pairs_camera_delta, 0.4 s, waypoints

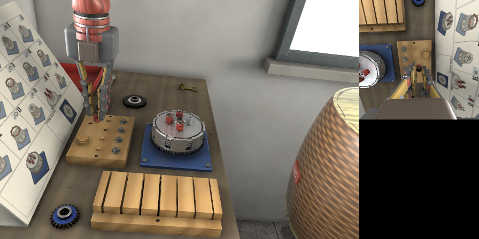R -186 -26 622, -12 83 55, -99 -9 -8, 14. Base. Camera 1256, 12 -83 -55

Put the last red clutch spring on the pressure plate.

position x=+160 y=-22 z=-7 rotation rx=+0.0 ry=+0.1 rz=-0.1 grip=-7 | base forward=+0 left=+0 turn_left=+0.0
